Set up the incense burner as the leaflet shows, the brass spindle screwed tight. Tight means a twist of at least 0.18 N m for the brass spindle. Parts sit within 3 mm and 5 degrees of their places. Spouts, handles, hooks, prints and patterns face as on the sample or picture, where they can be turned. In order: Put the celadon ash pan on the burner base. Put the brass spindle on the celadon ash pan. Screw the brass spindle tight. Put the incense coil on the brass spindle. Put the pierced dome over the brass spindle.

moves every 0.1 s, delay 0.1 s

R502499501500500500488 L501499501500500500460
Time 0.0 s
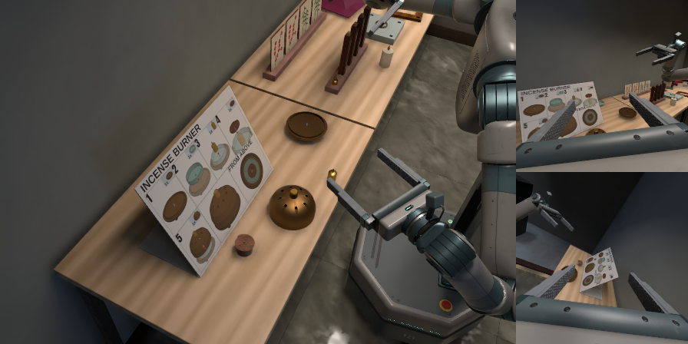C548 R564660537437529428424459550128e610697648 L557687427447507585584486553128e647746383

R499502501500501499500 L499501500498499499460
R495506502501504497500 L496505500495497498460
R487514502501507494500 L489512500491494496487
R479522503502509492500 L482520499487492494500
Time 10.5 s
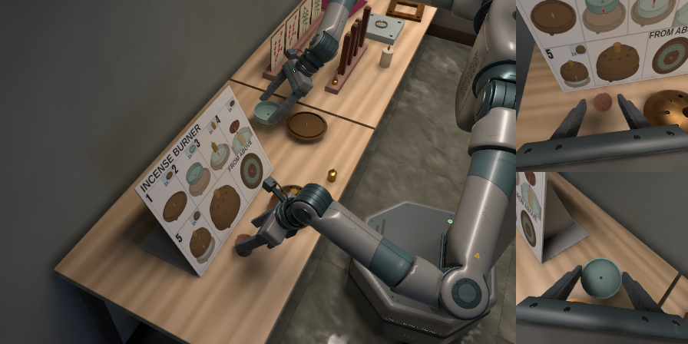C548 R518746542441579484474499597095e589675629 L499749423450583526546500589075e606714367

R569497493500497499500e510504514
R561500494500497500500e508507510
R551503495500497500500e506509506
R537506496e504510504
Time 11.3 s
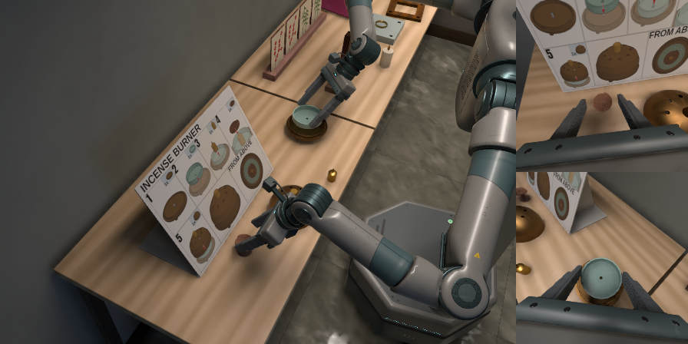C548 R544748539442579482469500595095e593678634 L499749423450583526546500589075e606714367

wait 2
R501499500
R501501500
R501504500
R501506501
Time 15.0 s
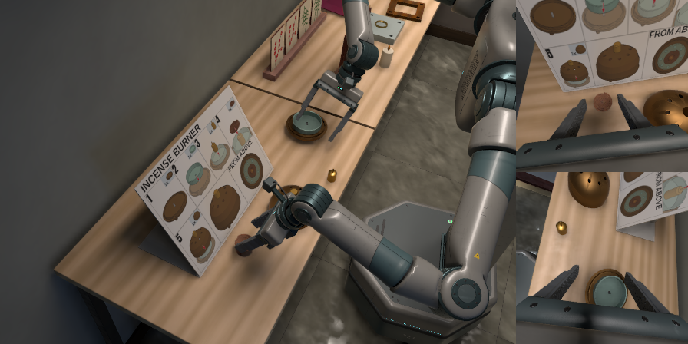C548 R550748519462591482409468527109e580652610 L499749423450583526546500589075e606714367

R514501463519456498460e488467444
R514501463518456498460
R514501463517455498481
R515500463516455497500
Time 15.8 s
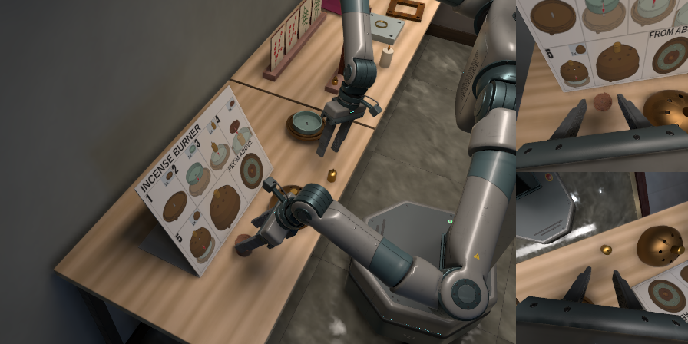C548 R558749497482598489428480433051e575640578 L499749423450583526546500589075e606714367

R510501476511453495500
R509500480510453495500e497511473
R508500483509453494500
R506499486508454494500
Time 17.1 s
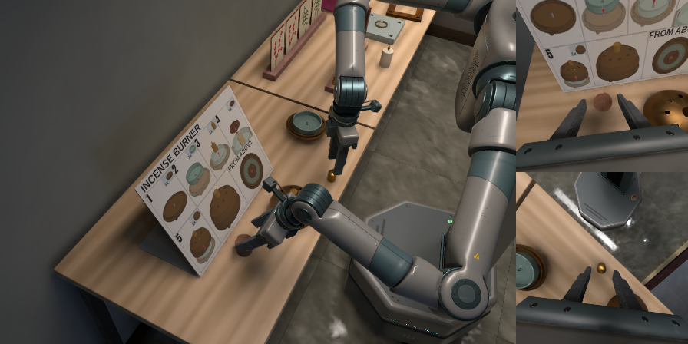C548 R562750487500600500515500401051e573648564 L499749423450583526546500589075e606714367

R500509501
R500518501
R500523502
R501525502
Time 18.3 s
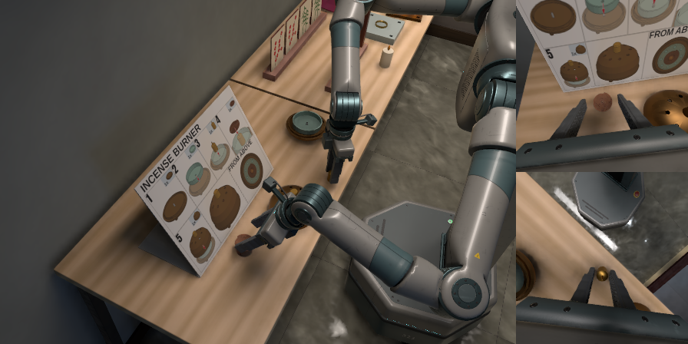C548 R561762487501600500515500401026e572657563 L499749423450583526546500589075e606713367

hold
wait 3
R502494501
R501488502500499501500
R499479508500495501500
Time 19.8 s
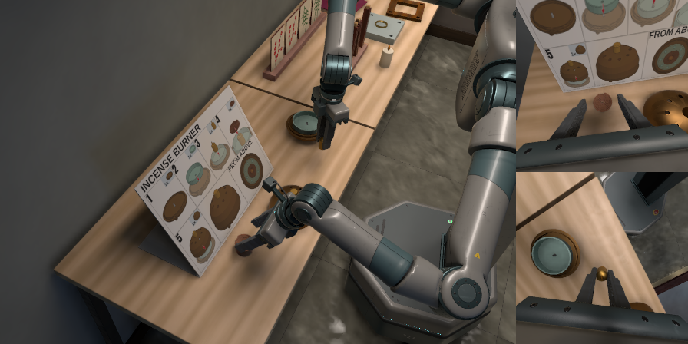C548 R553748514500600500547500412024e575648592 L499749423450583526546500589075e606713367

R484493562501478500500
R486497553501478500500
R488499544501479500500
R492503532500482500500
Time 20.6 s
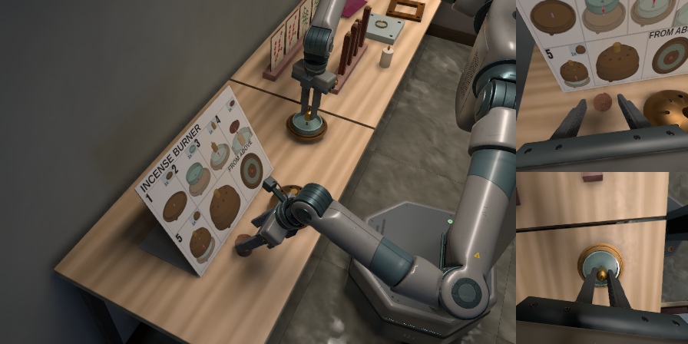C548 R545748539501600500578499437024e581650611 L499749423450583526546500589075e606713367

hold
R502499501
hold
R502500501
R501502500
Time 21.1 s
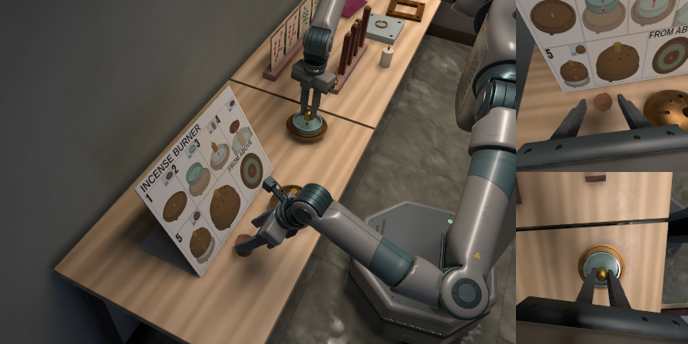C548 R546749540500600500578500438024e581650611 L499749423450583526546500589075e606713367

R501504500
R501505500
R501505501
R501506501
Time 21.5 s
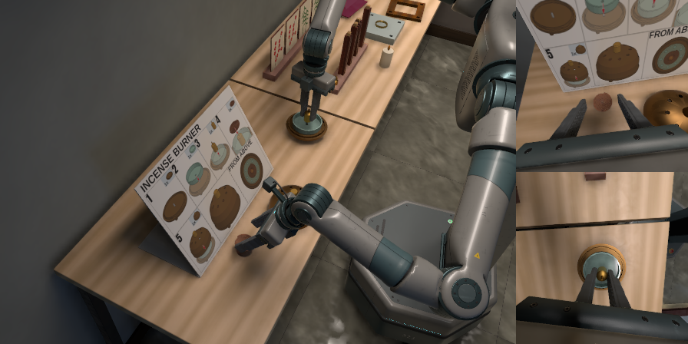C548 R545750540501600500578500437024e580651611 L499749423450583526546500589075e606713367

R501506501
R501506500
R501506500
R502506500
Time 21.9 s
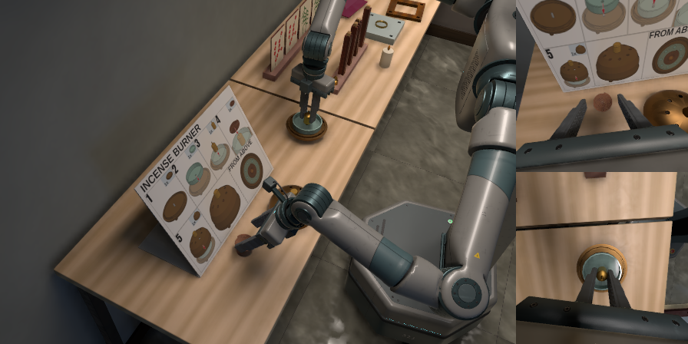C548 R545753540501600500578500437024e580653611 L499749423450583526546500589075e606713367

R502505500
hold
hold
hold
R501499501
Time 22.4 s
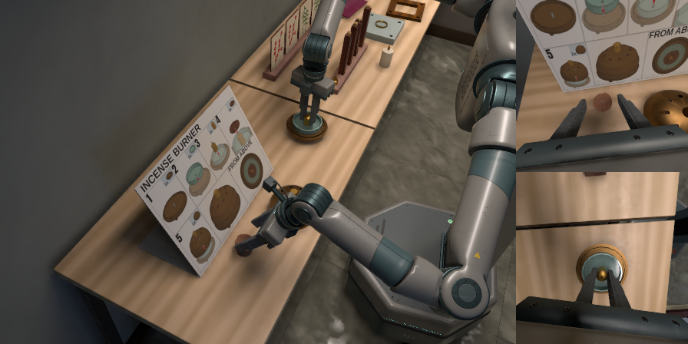C548 R545754540500600500578500437024e580654610 L499749423450583526546500589075e606713367

hold
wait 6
R501500501500521500500
R501501501500543500500
R501501501500560500500
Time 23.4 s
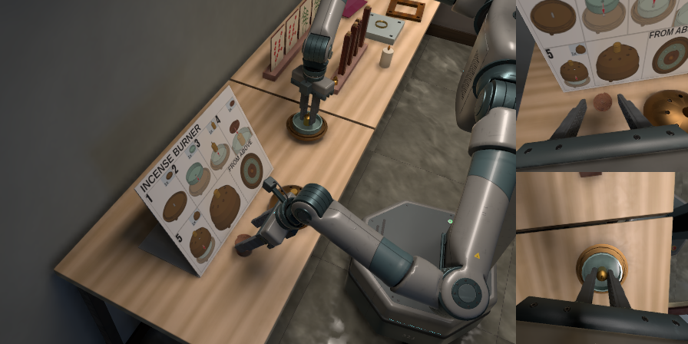C548 R545754540500600500559500419024e580654610 L499749423450583526546500589075e606713367

R501501501500567500500e499496496
R501501501500569500500
R501501501500570500500
R501501501500570500500e499494495
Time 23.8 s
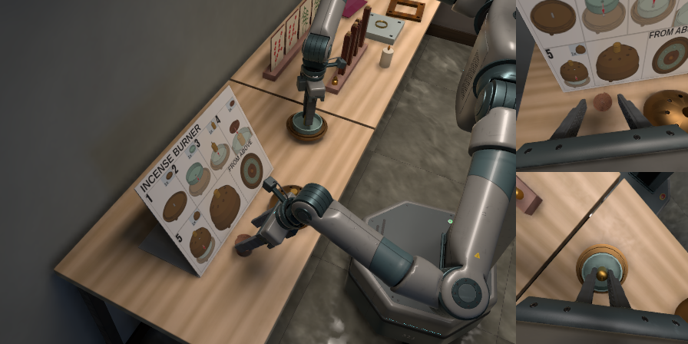C548 R545754540500600500496500400024e580652610 L499749423450583526546500589075e606713367

R501501501500570500500
R501501501500570500500
R501501501500570500500
R501501501500570500500e499493494
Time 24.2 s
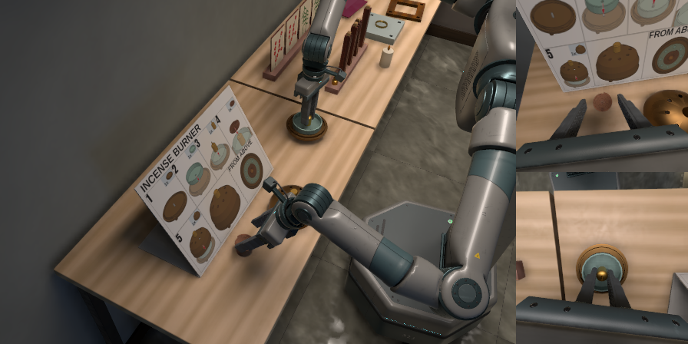C548 R545754540500600500420500440024e580649609 L499749423450583526546500589075e606713367

R501501501500570500500
R501501500500571500500
R501501500500571500500
R501501500500570500500e498491490 L501499501
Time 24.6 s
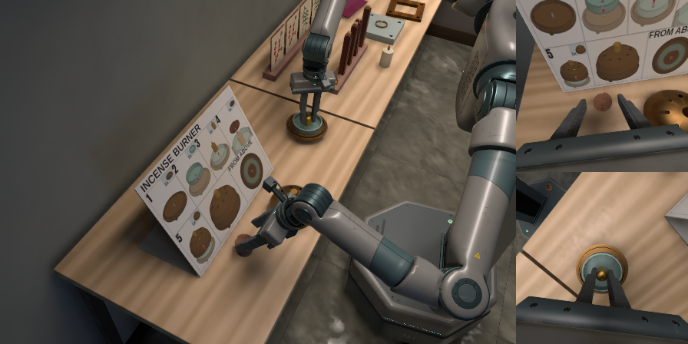C548 R545754540500600500400500504024e580647607 L499749423450583526546500589075e606713367

R501501501500570500500
R501501501500570500500
R501501501500570500500
R501501501500570500500e499490489
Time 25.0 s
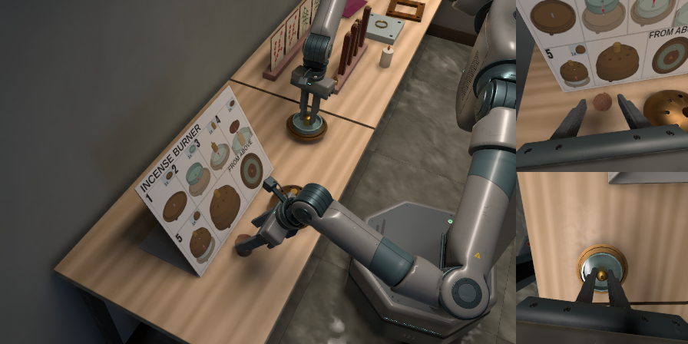C548 R546754540500600500440500580024e580643605 L499749423450583526546500589075e606713367

R501501501500570500500
R501501501500570500500
R501501501500571500500
R501501501500571500500e499487484
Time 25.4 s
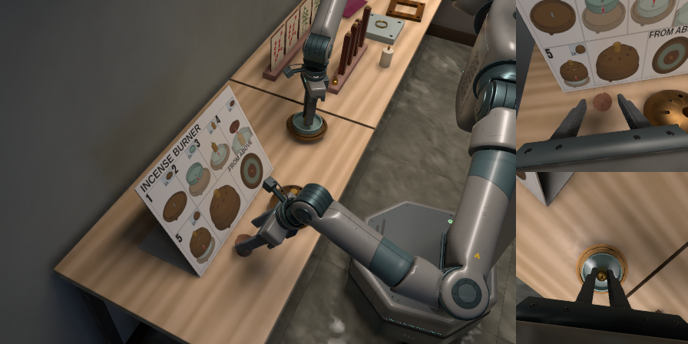C548 R546754540500600500504500600024e580638602 L499749423450583526546500589075e606714367

R501501501500570500500
R501501501500570500500
R501501501500570500500
R501501501500570500500e500485479
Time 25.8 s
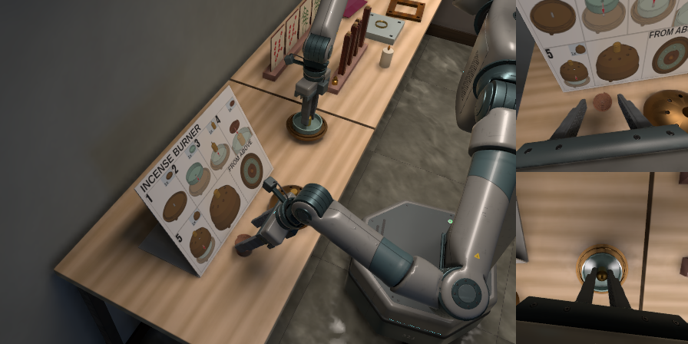C548 R546754540500600500574500568024e580633597 L499749423450583526546500589075e606714367

R501501501500567500500
R501501501500548500500
R501501501500527500500
R501501501500511500500
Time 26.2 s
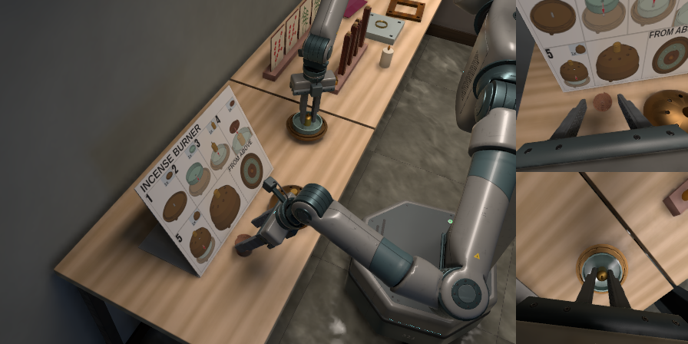C548 R545754540500600500599500515024e581628591 L499749423450583526546500589075e606714367

hold
hold
hold
R501501501500477500510e497517515
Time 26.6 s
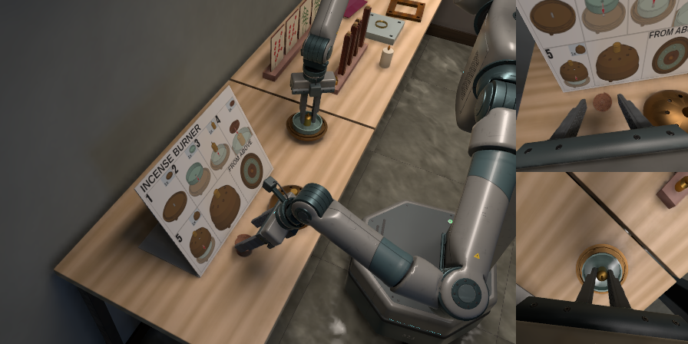C548 R545754540500600500599500512024e581628591 L499749423450583526546500589075e606714367

R501500501500455500507
R501499501500438500500
R501498502500432500500
R502498501500429500500
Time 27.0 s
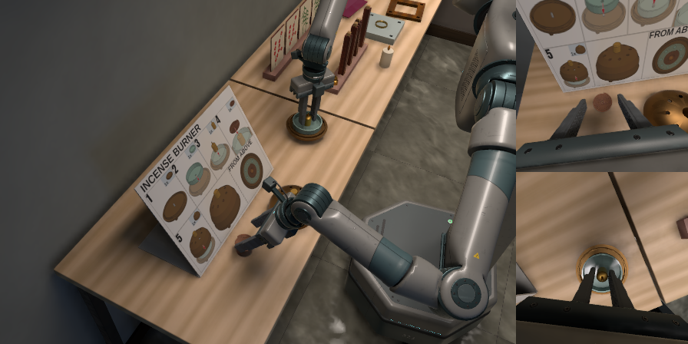C548 R545754540500600500577500563031e580635598 L499749423450583526546500589075e606714367

R501499501500429500500
R501499500500428500500
R501500501500429500500
R501499500499429500500
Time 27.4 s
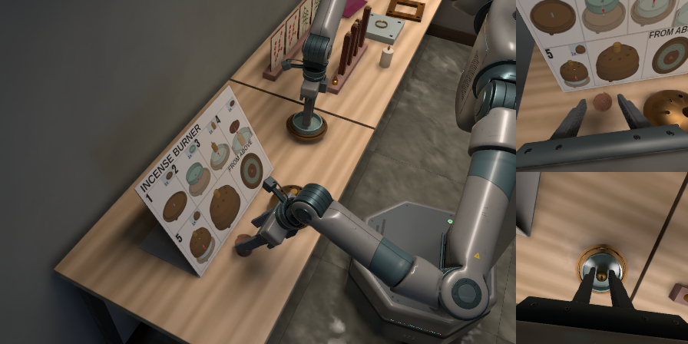C548 R545754540500600501498499600031e580640603 L499749423450583526546500589075e606714367

R501499501499429500500e499514508
R501499500499428500500
R501499500500428500500
R501500500500428500500
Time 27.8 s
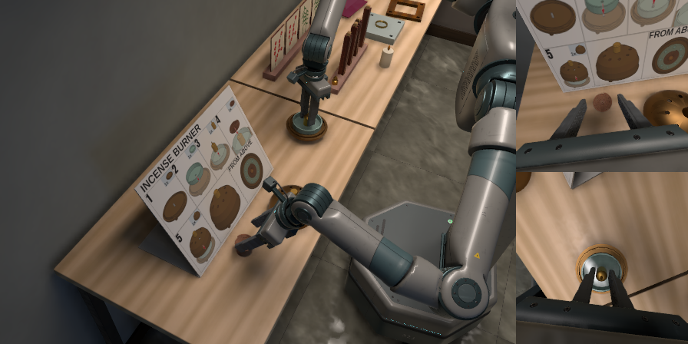C548 R545754540500600500434500575031e580645606 L499749423450583526546500589075e606713367

R501500501500429500500e499512504
R501499501500429500500
R502499501500429500500
R502499501499428500500
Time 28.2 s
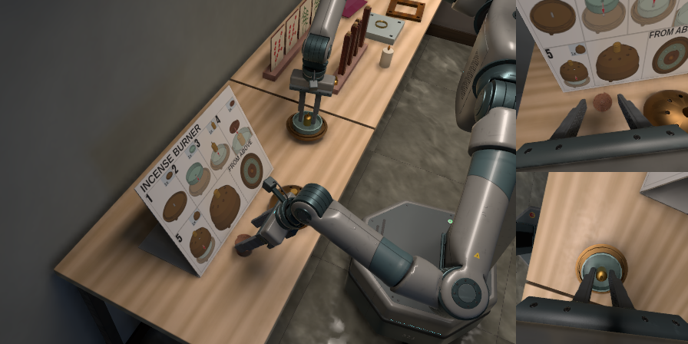C548 R545754540500600500400500505031e580648608 L499749423450583526546500589075e606713367

R501499500499428500500e500511505
R501499501500428500500
R501499500500429500500
R501499500500429500500e499509501
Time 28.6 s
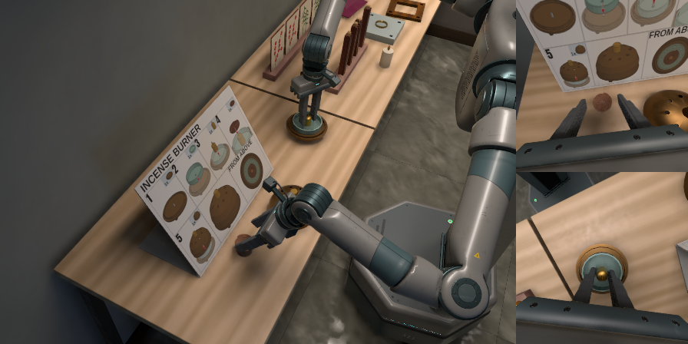C548 R545754540500600500427500432031e580651609 L499749423450583526546500589075e606713367

R501499501500429500500
R501499501500428500500
R501500501500428500500e500506502
R502500501500428500500
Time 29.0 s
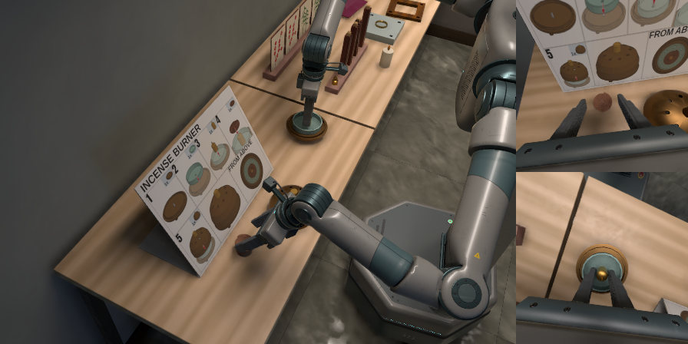C548 R545754540500600500508500400031e580654610 L499749423450583526546500589075e606713367

R501499501500431500500
R502499500500443500500
R501499500500462500481
R501499500500499500500e499499497
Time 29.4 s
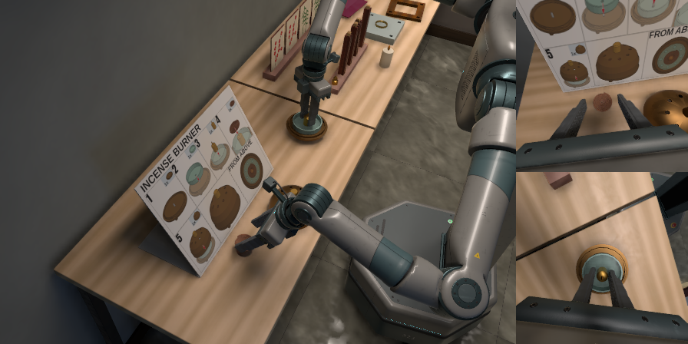C548 R546754540501600500560500420025e580655611 L499749423450583526546500589075e606713367

R501499501500534500500
R501500501500558501500
R501501501500569501500
R501501501500573500500e499496496
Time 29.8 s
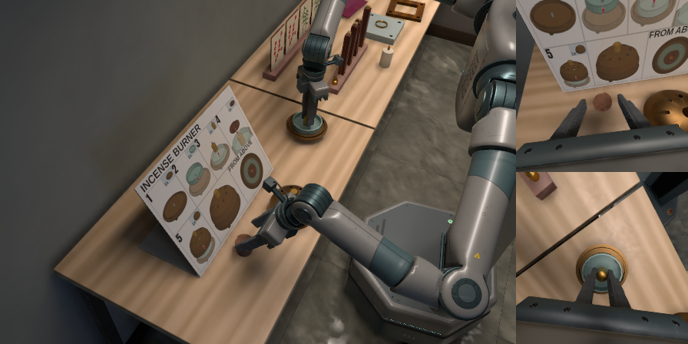C548 R546754540500600500506500400024e580654611 L499749423450583526546500589075e606714367

R501501501500574500500
R501501501500575500500
R501501501500575500500e499493495
R501501501500575500500
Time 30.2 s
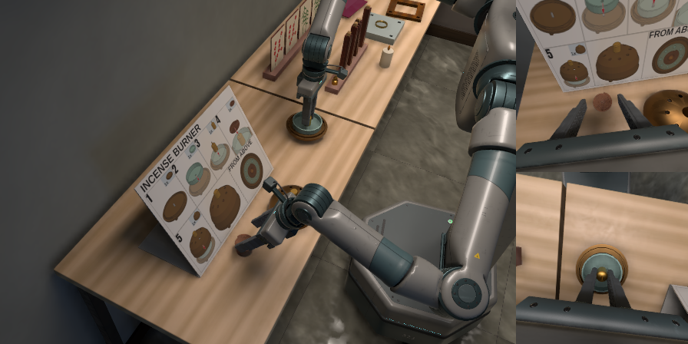C548 R545754540500600499430500428024e580652610 L499749423450583526546500589075e606714367

R501501501500575500500
R501501501500575500500
R501502501500575500500
R501502501500575500500e498492491
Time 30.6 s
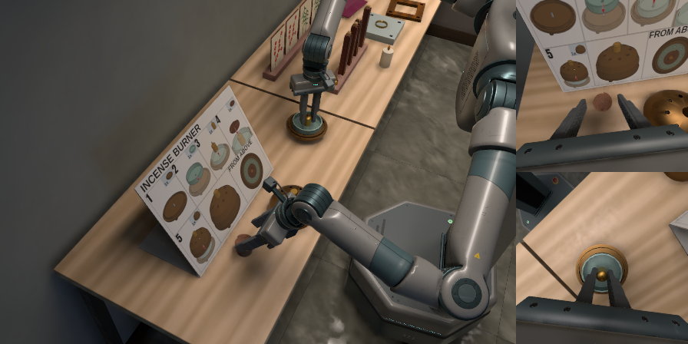C548 R545754540500600499400500504024e580649609 L499749423450583526546500589075e606714367

R501502501500575500500
R501502501500575500500
R501502501500575500500
R501502501500575500500e498491489
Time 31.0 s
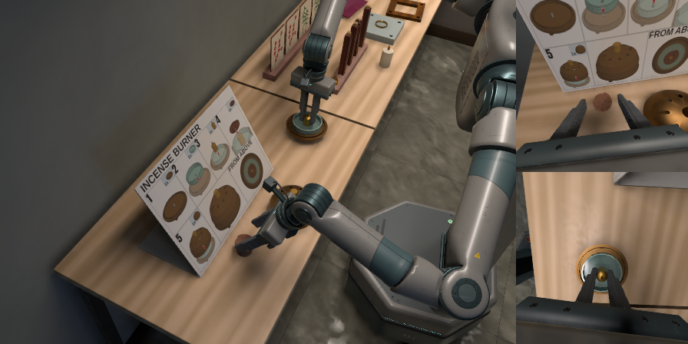C548 R545754540500600500429500570024e580646606 L499749423450583526546500589075e606713367

R501502501500574500500
R501502501500574500500
R501502501500575500500
R501502501500575500500e499489488
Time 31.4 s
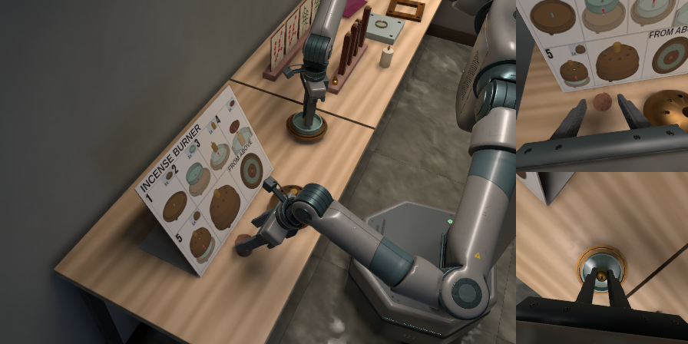C548 R545754540500600500514500599024e580642604 L499749423450583526546500589075e606713367

R501502501500575500500
R501502501500575500500
R501502501500575500500e499487484
R501502501500575500500
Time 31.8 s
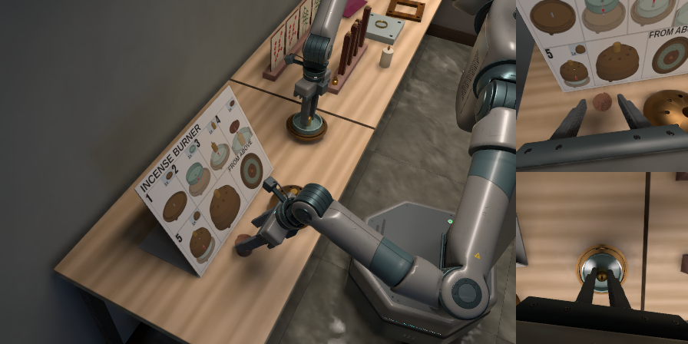C548 R545754540500600500577500564024e580637600 L499749423450583526546500589075e606714367

R501502501500571500500
R501502501500551500500
R501502501500529500500
hold
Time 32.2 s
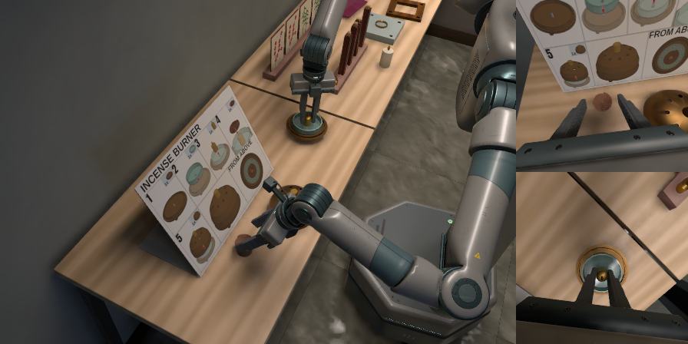C548 R545754540500600501600500506024e580633596 L499749423450583526546500589075e606713367

hold
hold
hold
R501501501500477500510
